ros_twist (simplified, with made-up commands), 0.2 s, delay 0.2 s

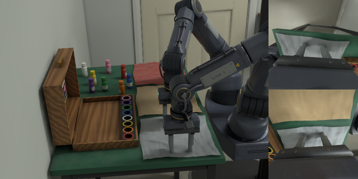R 352 164 20, 0 0 -100, -100 0 0, 51. L 356 358 19, 0 0 -100, 100 1 0, 51. Base. Camera 508 1302 734, -1 -89 -46, -100 4 -6

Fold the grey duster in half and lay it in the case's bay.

right_twist: {linear: {x: -0.001, y: -0.002, z: -0.004}, angular: {x: 0.00, y: 0.00, z: 0.00}}
right_gripper: {position: 0.048}
left_twist: {linear: {x: 0.000, y: -0.002, z: -0.004}, angular: {x: 0.00, y: 0.00, z: 0.00}}
left_gripper: {position: 0.048}
cmd_vel: {linear: {x: 0.000, y: 0.000}, angular: {z: 0.00}}
